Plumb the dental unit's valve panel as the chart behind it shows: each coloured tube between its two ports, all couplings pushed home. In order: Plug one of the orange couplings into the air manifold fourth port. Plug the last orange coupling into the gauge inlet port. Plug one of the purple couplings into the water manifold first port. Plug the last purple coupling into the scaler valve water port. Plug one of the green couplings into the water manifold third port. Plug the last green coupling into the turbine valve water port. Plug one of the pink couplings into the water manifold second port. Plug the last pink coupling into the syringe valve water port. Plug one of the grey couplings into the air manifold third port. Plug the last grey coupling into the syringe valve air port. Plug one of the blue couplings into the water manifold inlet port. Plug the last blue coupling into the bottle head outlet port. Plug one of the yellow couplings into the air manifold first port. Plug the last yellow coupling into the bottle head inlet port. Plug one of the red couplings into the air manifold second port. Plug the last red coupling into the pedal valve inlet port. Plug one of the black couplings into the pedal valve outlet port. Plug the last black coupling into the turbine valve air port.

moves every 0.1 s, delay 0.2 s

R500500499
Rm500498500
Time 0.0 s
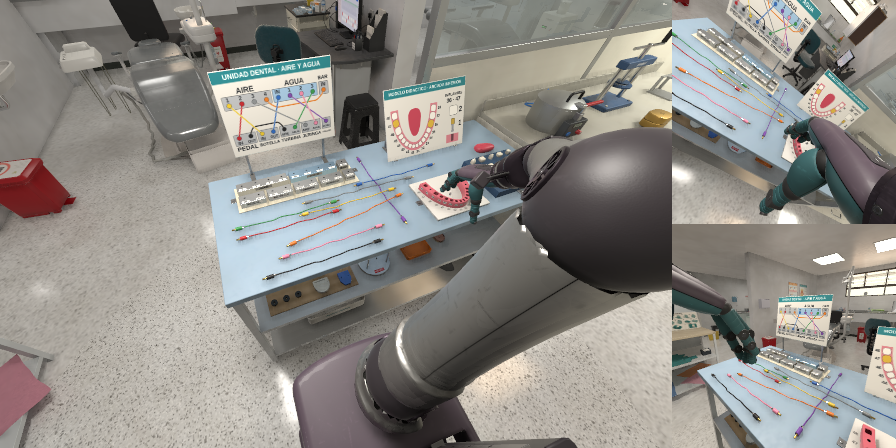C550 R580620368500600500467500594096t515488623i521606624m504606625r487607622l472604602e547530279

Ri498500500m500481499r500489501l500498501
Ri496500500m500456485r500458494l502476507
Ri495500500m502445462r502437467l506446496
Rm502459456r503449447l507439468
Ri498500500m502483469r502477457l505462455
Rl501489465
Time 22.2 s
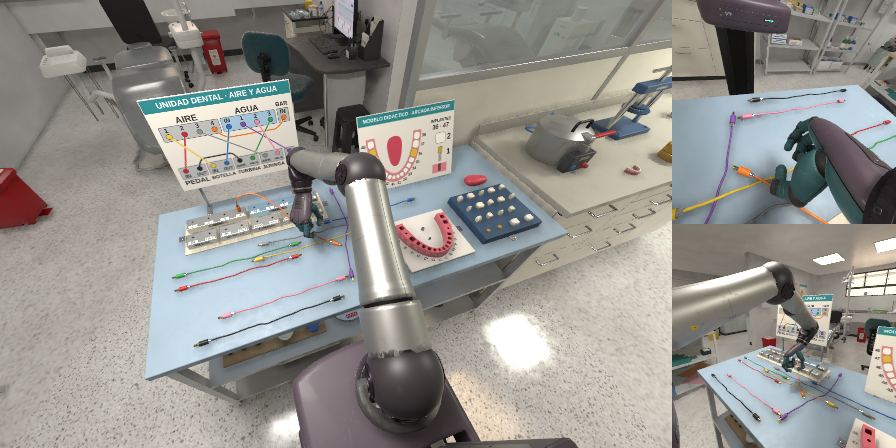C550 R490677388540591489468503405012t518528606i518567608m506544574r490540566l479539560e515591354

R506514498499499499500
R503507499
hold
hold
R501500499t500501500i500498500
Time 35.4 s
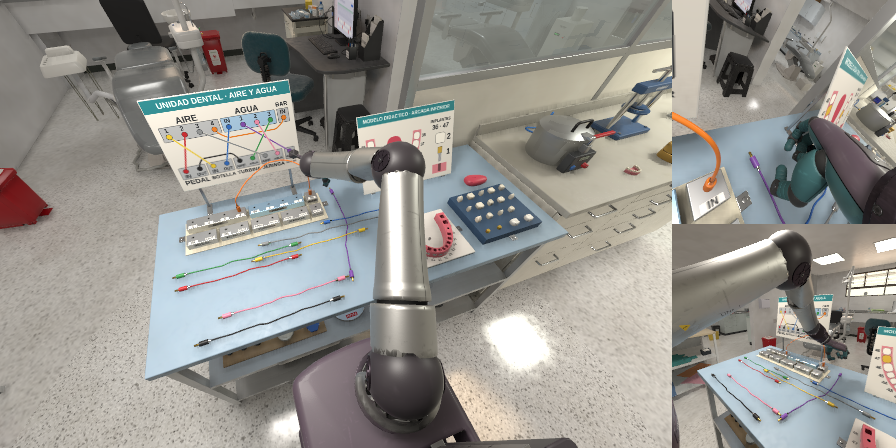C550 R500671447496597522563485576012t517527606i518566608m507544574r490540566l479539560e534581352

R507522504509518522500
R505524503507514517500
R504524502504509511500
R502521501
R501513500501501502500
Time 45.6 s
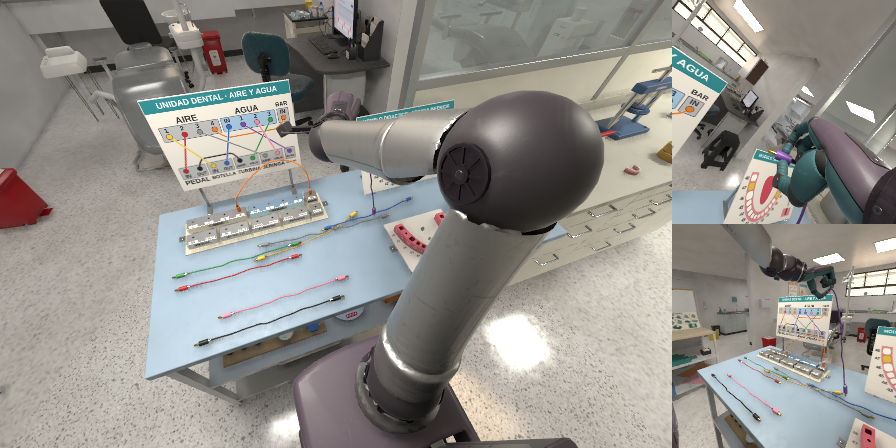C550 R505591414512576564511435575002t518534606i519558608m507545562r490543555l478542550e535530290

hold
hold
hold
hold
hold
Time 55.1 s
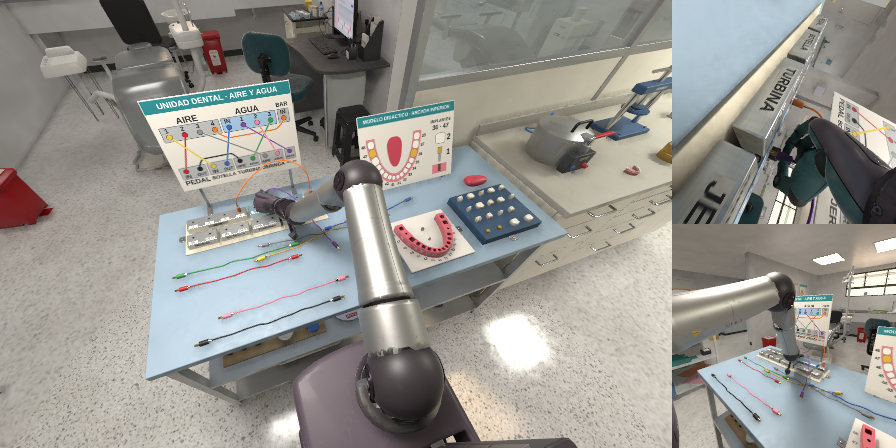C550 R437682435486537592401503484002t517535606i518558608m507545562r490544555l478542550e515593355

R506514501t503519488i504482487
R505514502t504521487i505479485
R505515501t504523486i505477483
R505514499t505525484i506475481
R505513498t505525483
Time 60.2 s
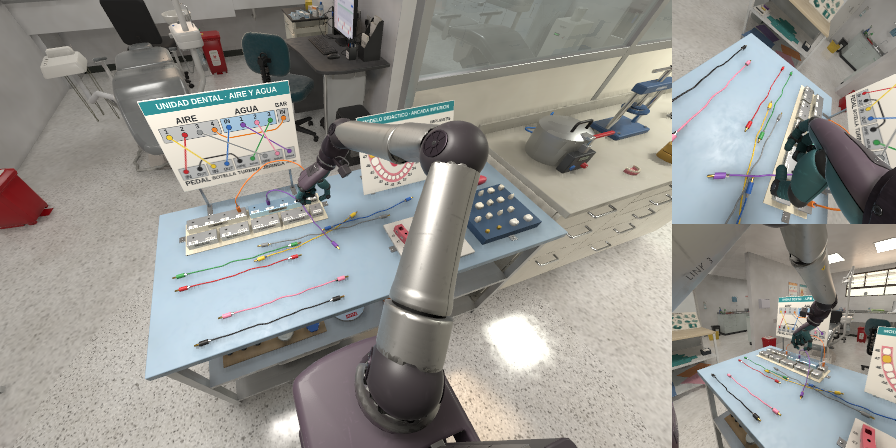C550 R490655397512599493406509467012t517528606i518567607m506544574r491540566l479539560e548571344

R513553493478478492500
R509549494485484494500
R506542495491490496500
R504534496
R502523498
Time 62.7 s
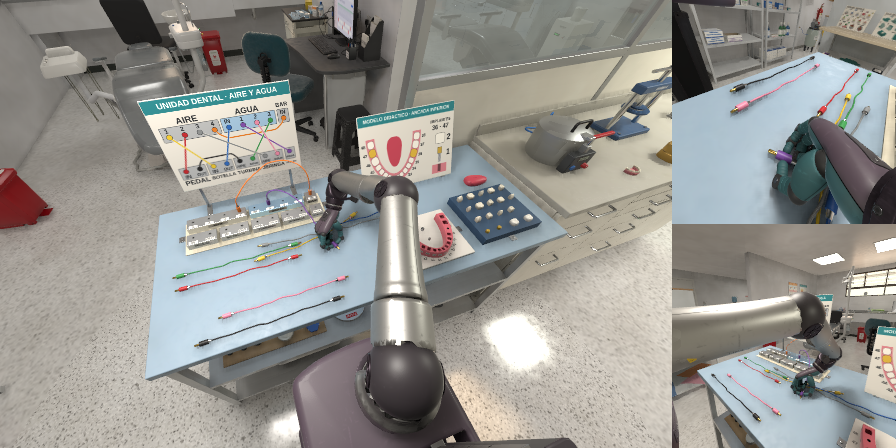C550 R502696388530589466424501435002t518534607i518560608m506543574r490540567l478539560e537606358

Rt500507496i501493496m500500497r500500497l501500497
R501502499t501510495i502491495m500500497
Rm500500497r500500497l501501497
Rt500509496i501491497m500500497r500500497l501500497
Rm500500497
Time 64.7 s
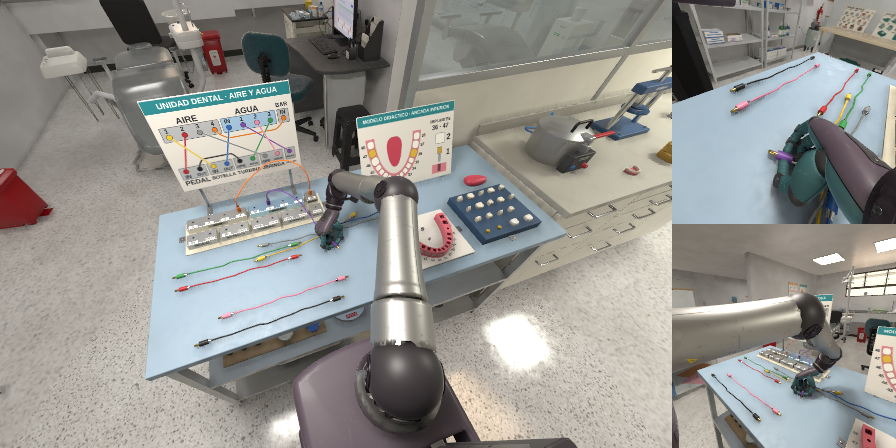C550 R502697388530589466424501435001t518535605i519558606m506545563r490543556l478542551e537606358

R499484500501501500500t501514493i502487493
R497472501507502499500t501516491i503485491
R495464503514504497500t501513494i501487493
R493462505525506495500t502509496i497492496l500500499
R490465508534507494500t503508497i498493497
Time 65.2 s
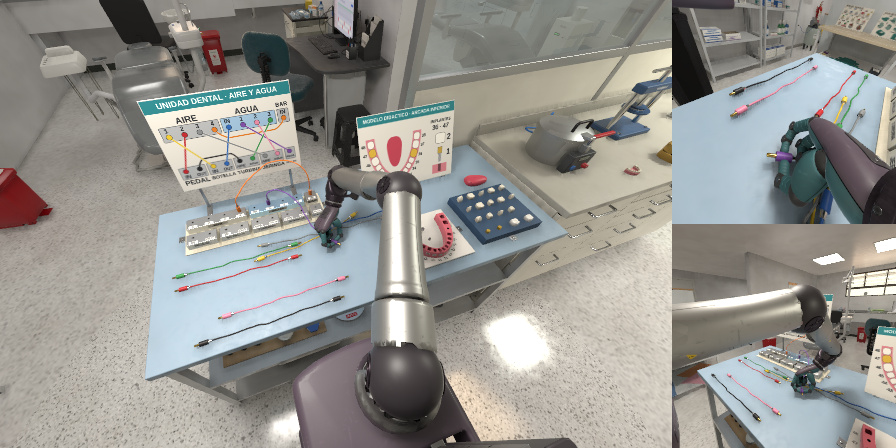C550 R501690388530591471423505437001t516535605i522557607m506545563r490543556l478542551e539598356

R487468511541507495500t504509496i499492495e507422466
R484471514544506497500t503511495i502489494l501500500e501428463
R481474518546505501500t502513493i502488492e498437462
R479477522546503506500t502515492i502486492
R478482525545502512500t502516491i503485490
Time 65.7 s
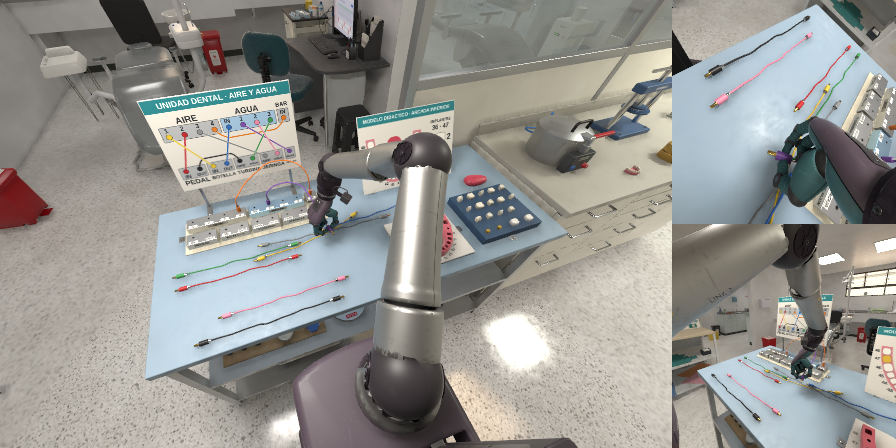C550 R496677396536591519419541457001t518535606i519558608m506545563r490543556l478542550e541567344

R478487528543501517500t503518490i504484489
R480492530541502522500
R483496531539503526500
R487499531536504530500
R491503530533505531500
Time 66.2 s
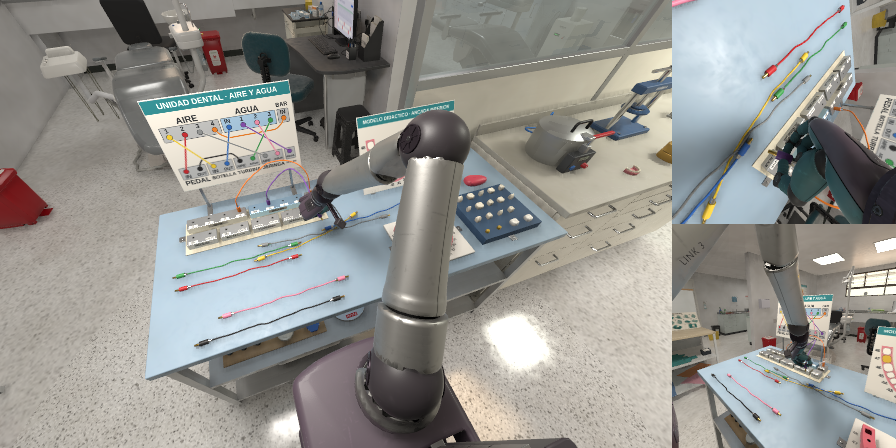C550 R488672408522574564410541484001t518536605i518558607m506545563r490543556l478542550e540557336

R495506529529506531500e531550530
R497509528524507528500e529557531
R499513530517506521500e523556528
R500518532511504513500e513550523
R500519529506502506500e505541518
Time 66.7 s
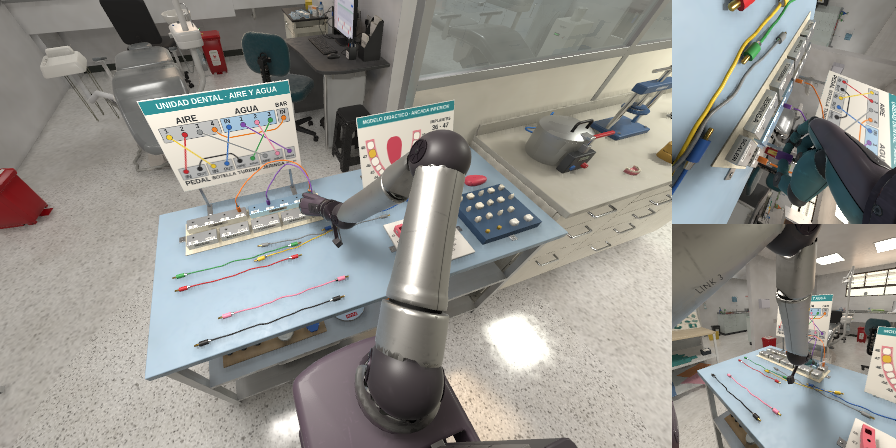C550 R483673422503544590400501503001t518536605i518558607m506545563r490543556l478542550e549574346

R500518521t502513493i503487492
R500511512
Rt501509496i502490495
Rt501507497i502492496
hold
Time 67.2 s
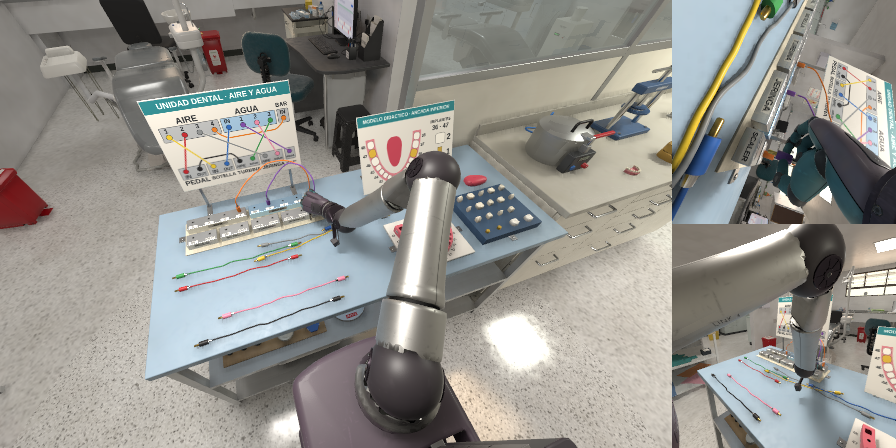C550 R483679431502540592400495504001t518535606i518558607m506545563r490543556l478542550e550585351

hold
hold
hold
R501501500502500500500
R501503500504501499500
R501506500
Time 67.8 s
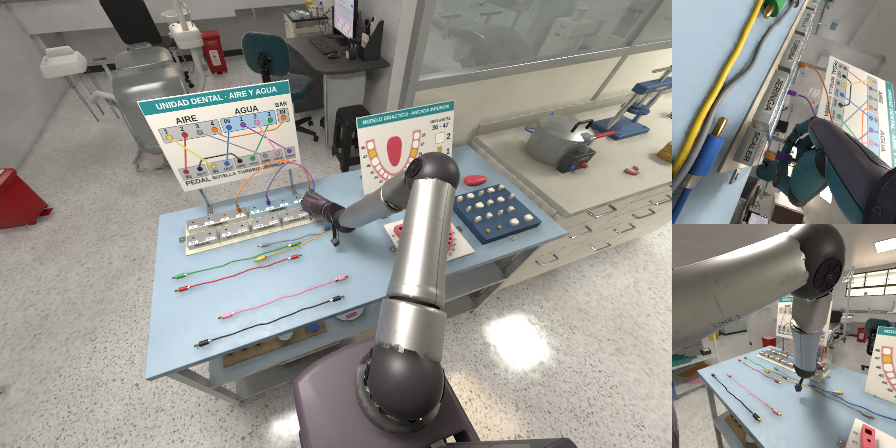C550 R483679431502540592400495504002t518535606i520558608m506545563r490543556l478542550e550585351

R500507499
R500507499501500500500
R500506499
hold
hold
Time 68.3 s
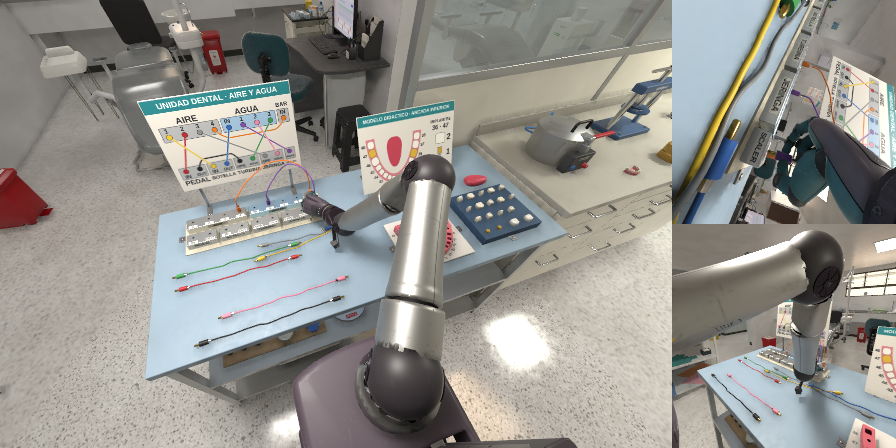C550 R483682431503537593400496505002t518535606i520558608m506545563r490543556l478542550e549588352

Rt501509496i501491495
Rt501511495i501489494l500500501
Rt502513494i502488493
Rt502514492i502486491
R501502499t502513493
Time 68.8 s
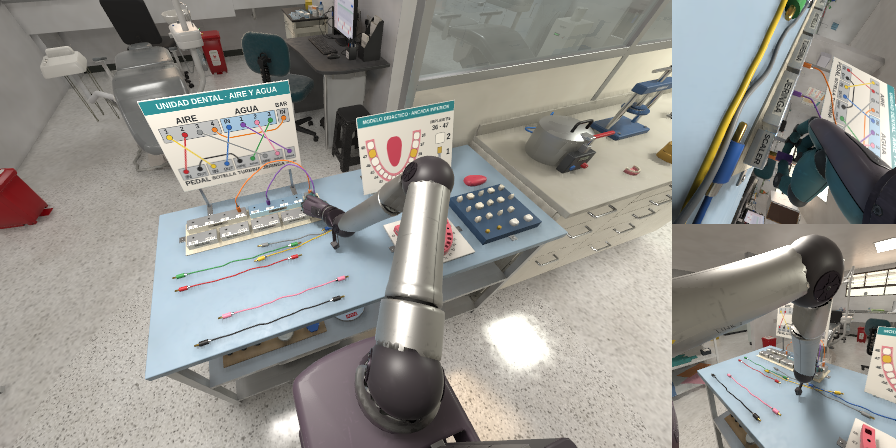C550 R483682431503537593400496505001t518535606i521558608m506545563r490543556l478542551e549589352

R505507499t502518490i496483489
R505510499t504520487i501480486
R505512500t505523485i503477484
R505514500t506524483i505475482
R505513500t506525482i506475481
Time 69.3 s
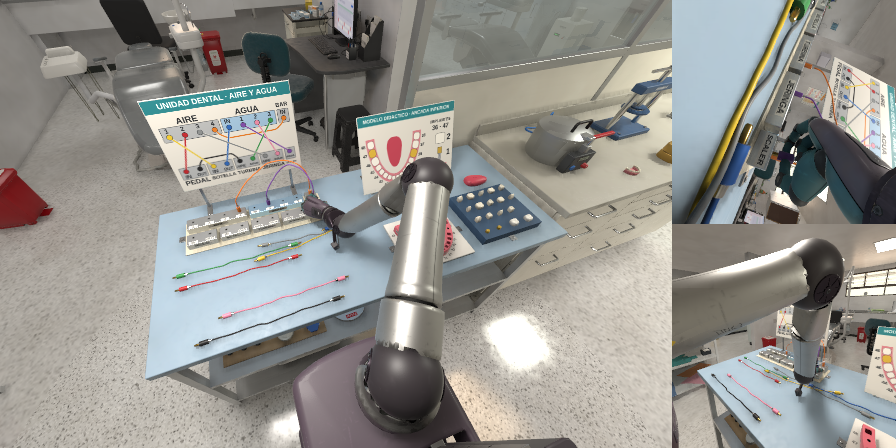C550 R484684432503536593400496505000t516537605i519558607m506545563r490543556l478542551e549590353

R504513500
R504512498i506474481
R504510498
R504508496
R503506496
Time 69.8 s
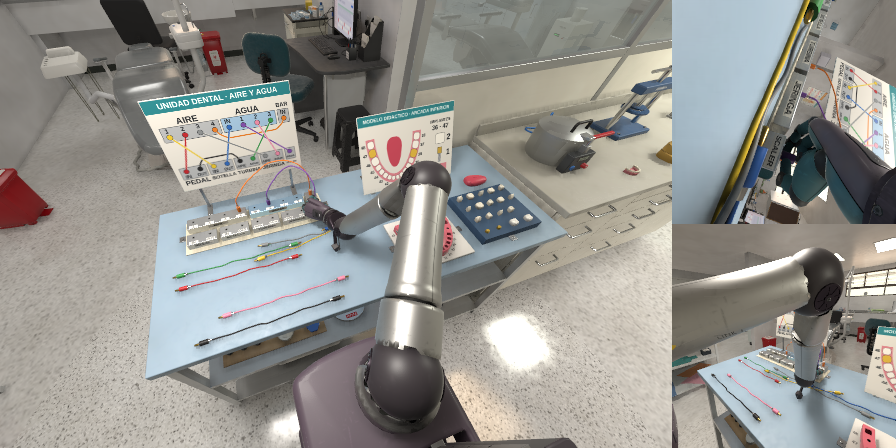C550 R484686432503536593400495505000t515538604i518559607m506545563r490543556l478542551e549592354

R501501497
R500499498
hold
hold
hold
R500499499500500500500
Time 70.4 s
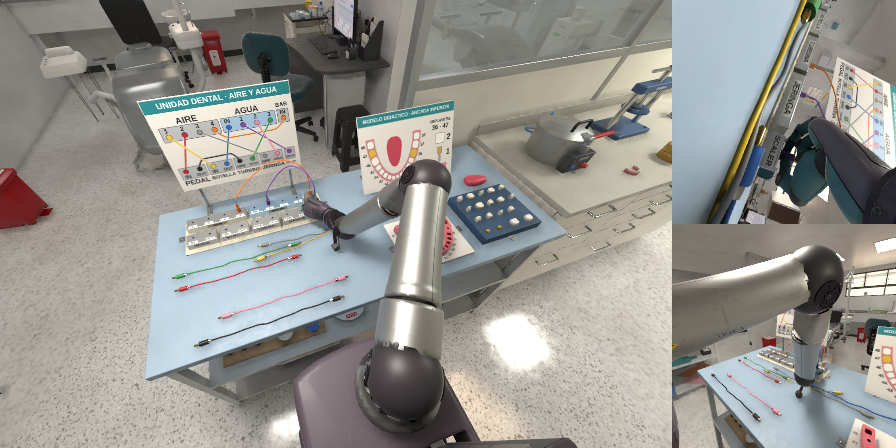C550 R484686432503537593400496505000t516538605i518559607m506545563r490543556l478542551e549591353

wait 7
Rt503518489i504480488
Rt501506497i501493497
Rt500499500i500501500
Rt501497500i500503500
Rt501495500i500505500m500500501
Rt501493501i499505499m500499505r500499502l500500503
Rm500499506r500498506l501498505
Rm500500506r500498504l501498506
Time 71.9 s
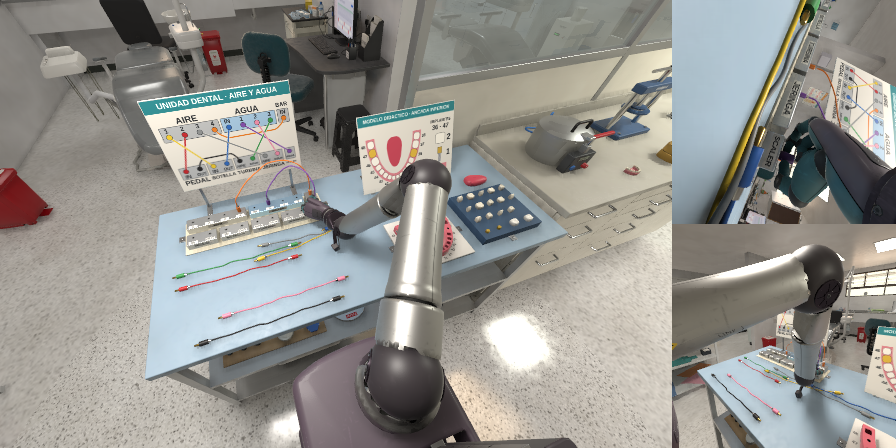C550 R484686431503537593400496505006t517533605i518563608m506545563r490543556l478542551e549591353

R500498498m500500506r500498506l500499503
R501495492i500499500m500499505r500499505l500500502
R500489484m500499504l500500502
R498479474
R493469466499500500500r500500501
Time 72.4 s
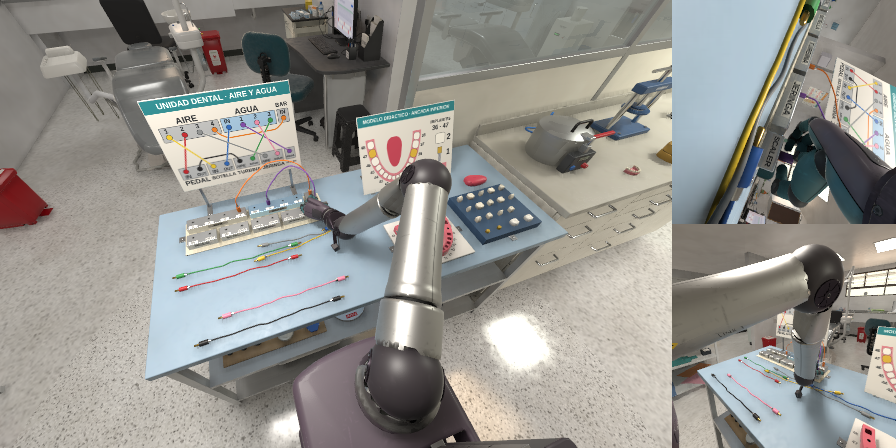C550 R484685430503537593400496505011t517528606i517565607m506544573r490540564l478540557e549590352

R483457460494502502500l500499501
R471450457487503504500e486442474
R456450455478505507500e477439470
R445455455472507509500t500499500i500502500l501500500e468442467
R436463457467508510500e457449468
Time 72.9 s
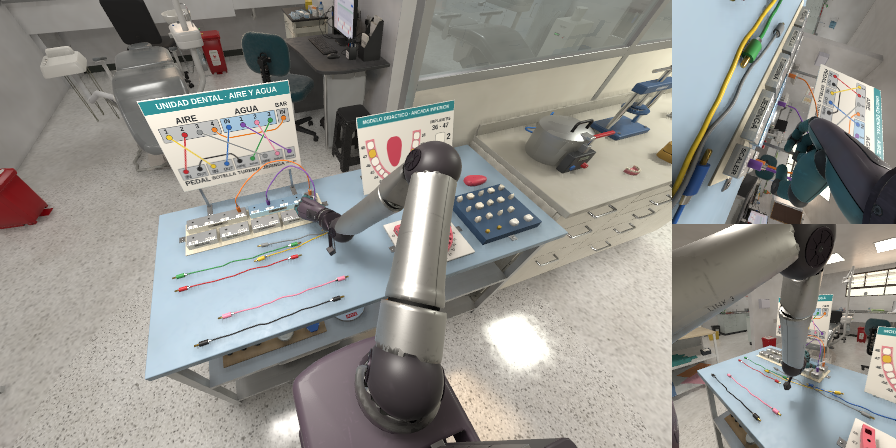C550 R478670416504544590400493507011t517528606i518565607m506543574r490540566l478539559e545570344

R430470458466508511500e450458470
R425476460466508511500e444467472
R423482460466509511500e440475474
R422487461465509511500e435483474
R421491462465509511500
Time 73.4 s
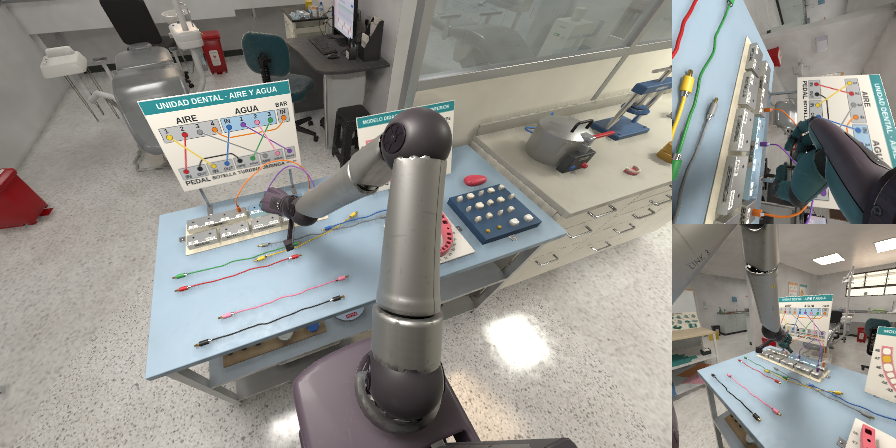C550 R454659400503577564403487521013t517527606i518567607m506543574r490540566l479539559e530555335

R421495463466508512500
R421500463466508512500
R422506463466508512500
R423513464466509511500
R426522465467509511500
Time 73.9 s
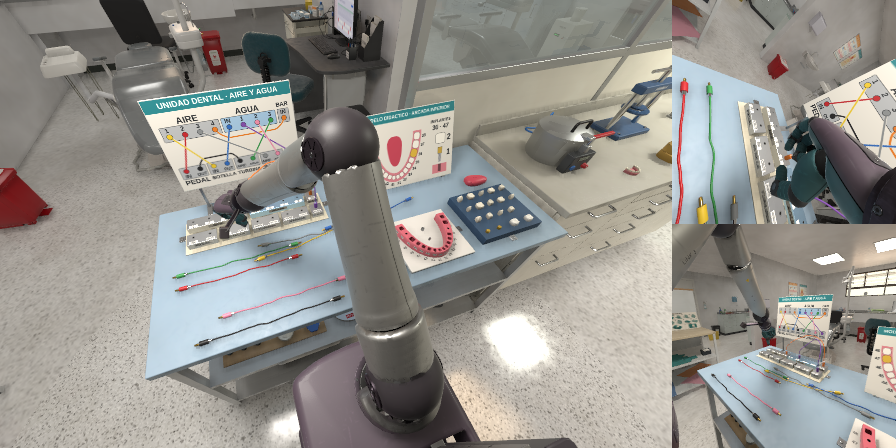C550 R418658382493599515410487542013t517527606i518567607m506543574r490540566l479539559e497552323

R431530467469508510500
R442538472472507509500
R454542477477506508500
R468543484484504506500
R480540489491503504500
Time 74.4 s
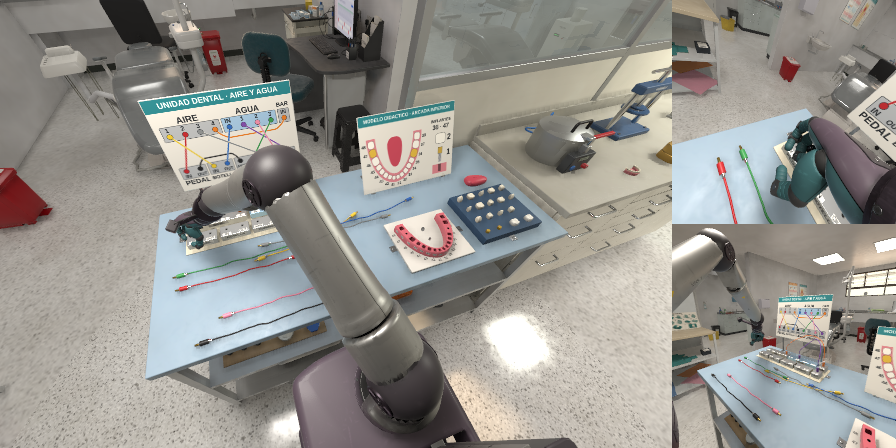C550 R388668366479594472417497555013t517527606i518567607m506543574r490540566l479539559e479570327

R490533493
R496526496
R499515498
hold
hold
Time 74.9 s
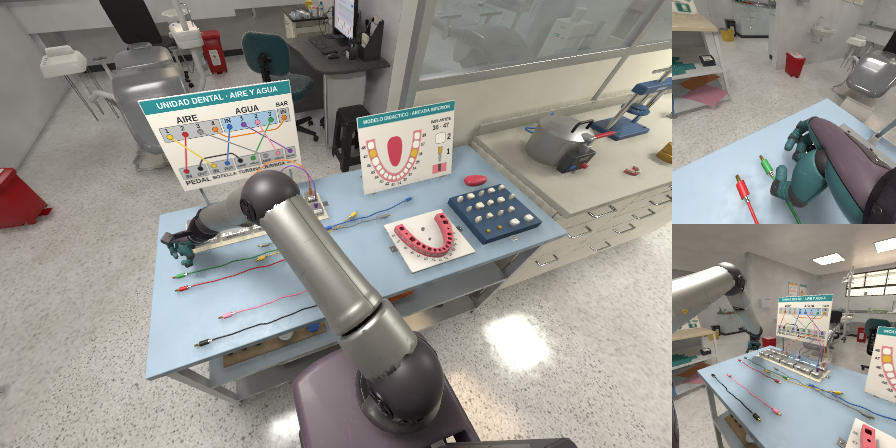C550 R381682362474589463418501558013t517527606i518567607m506543574r490540566l479539559e476581331

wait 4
R502499500
hold
hold
hold
R499506496
R496513492
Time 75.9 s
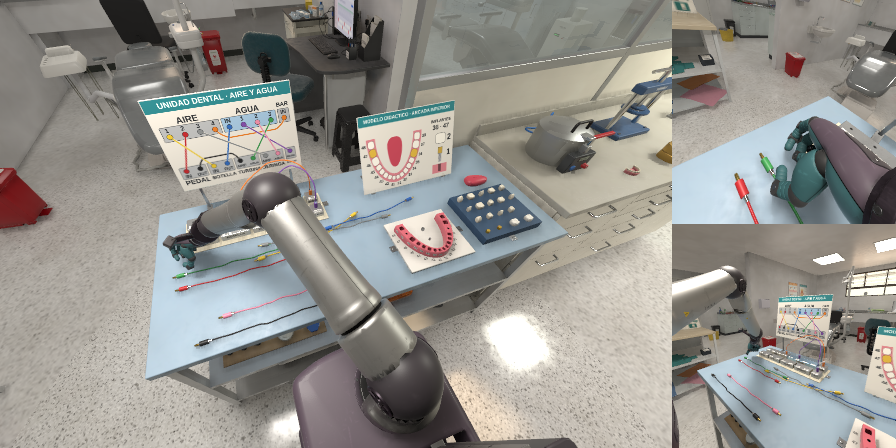C550 R381684362474589463419500558013t517527606i518567607m506543574r490540566l479539559e476582332

R494520488500500501500
R493523487
R495522488
R496520491
R498516494
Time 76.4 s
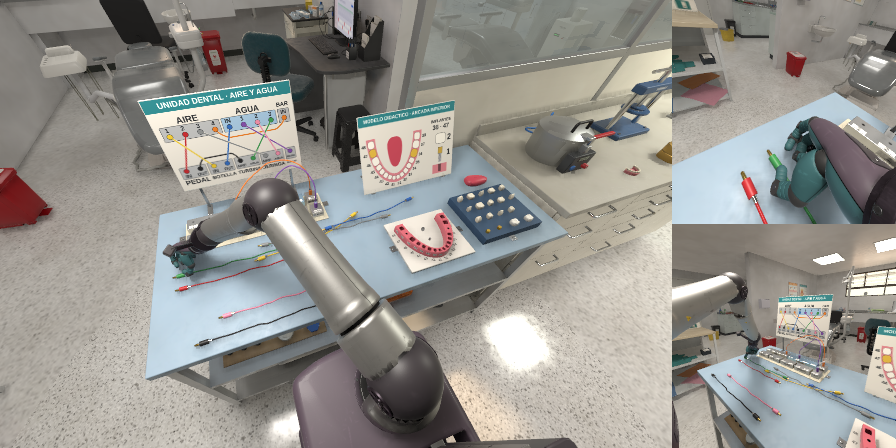C550 R378692358473589463418500558013t517527606i518567607m506543574r490540566l479539559e475588334

R499512496
R500507498
hold
Rt500500501
Rt500504501i500496501
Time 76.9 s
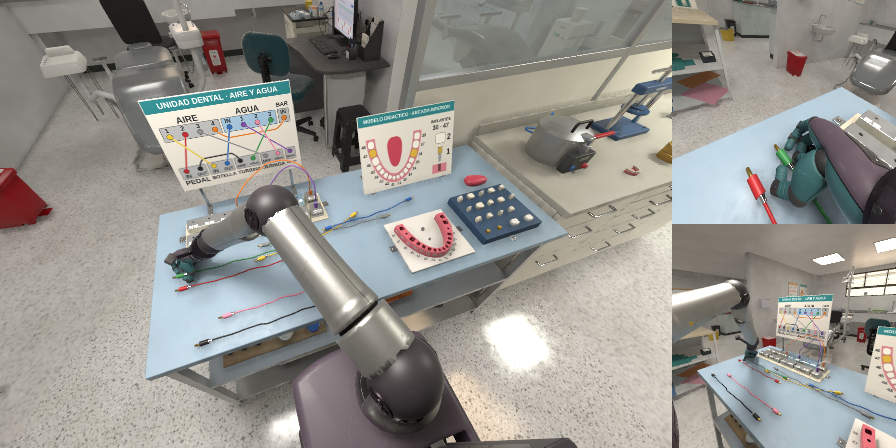C550 R377696357473589463419500558013t518527606i518567607m506543574r490540566l479539559e474592335

hold
Ri500495500
Rt499503500i500495500
Ri500495500
Ri500495500
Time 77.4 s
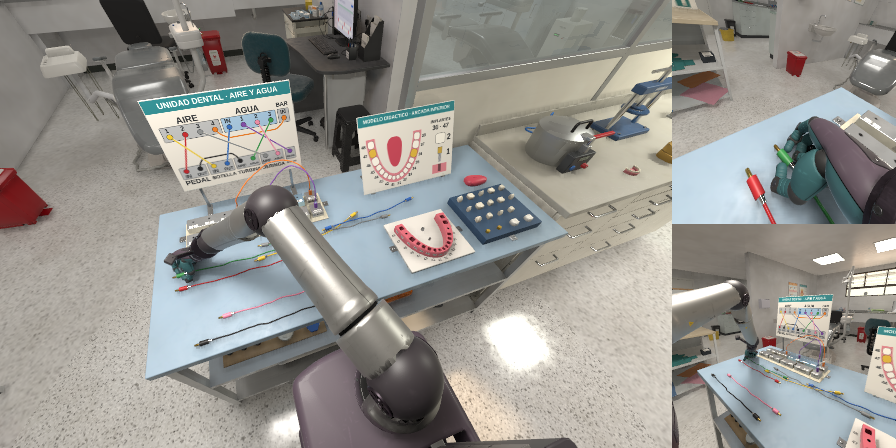C550 R377696357473589463419499558007t518531606i518562608m506543574r490540566l479539559e474592335

Rt500501499i501498499m500500499
Rt500505497i501495496m500500497r500500497l500500498
Rt501509496i502492495
Rm500500497r500500497l501500497
R502500499t500509497i501491497m500500497r500500497
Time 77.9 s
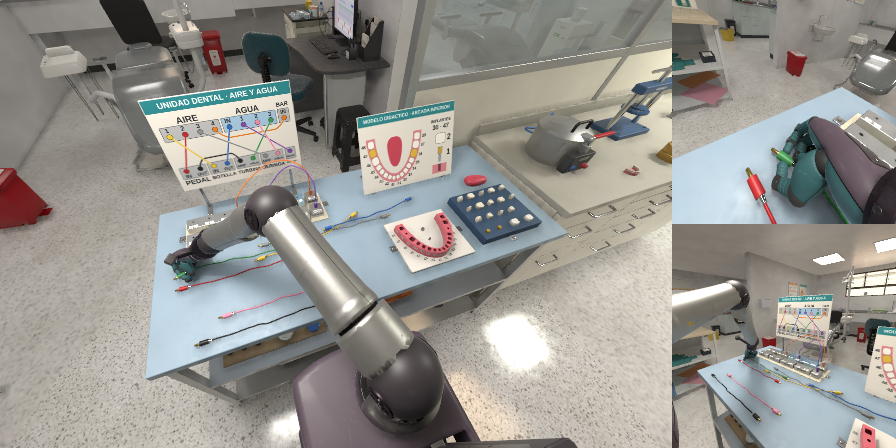C550 R377696357473589463419499558002t518533605i519558606m507543572r490540564l479539558e474592335

Rm500500497r500500497l501500498
Rt501509497i502490496m500500497r500500497l500500498
Rm500500497r500500497l500500498
hold
Rm500500497r500501497l500501498
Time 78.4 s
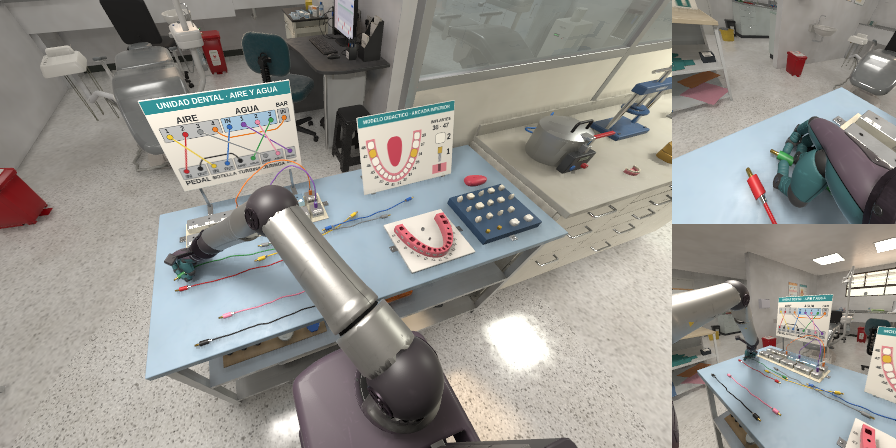C550 R377696357473589463419499558001t518535605i520558607m507544567r491540560l479540554e474592335

hold
R502497499t502513494i501486492m500501498
R502490499t502516492i501484489r499501499l500501499
R505479499i502484490m500501499l500501499
R511465498502499500500t502511496i502488494m500501498r499501499l500501499
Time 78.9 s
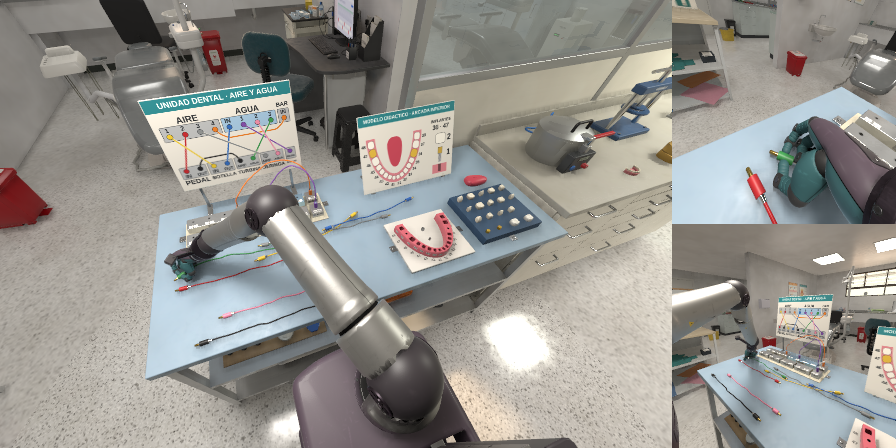C550 R377696357473589463419500558001t517535605i519557607m507544564r491541557l479541552e474592335

R524457496506498498500t503507498i501492496r500501499l500501499
R541455495513496495500t503508497i502491495r500502499
R557461496520494492500t502510495i502489493
R571470500526492490500t502513494i502487492m500500501
R578480506529491489500t502514493i503486491
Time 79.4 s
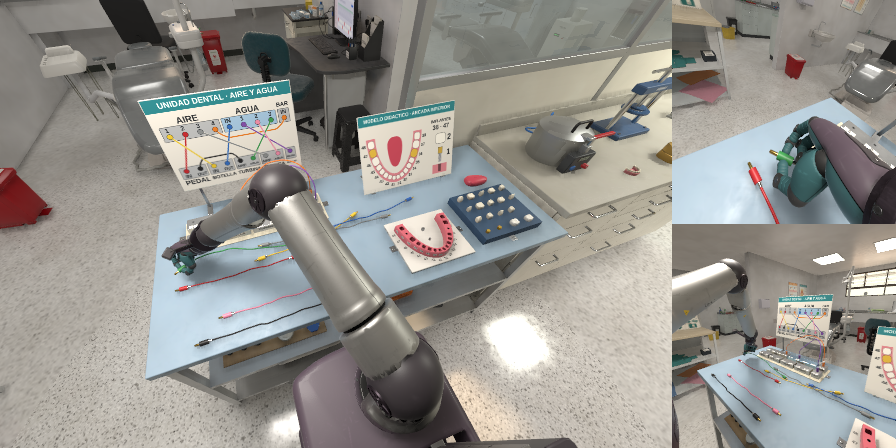C550 R388681356478594473417496555002t518535606i519558608m507545562r490543556l478542551e483573332

R582487514531490488500t503516492i504484490
R581491522532490488500t503517491i503483489e553476507
R578493530532490488500
R574494537532490488500
R571494543532490488500
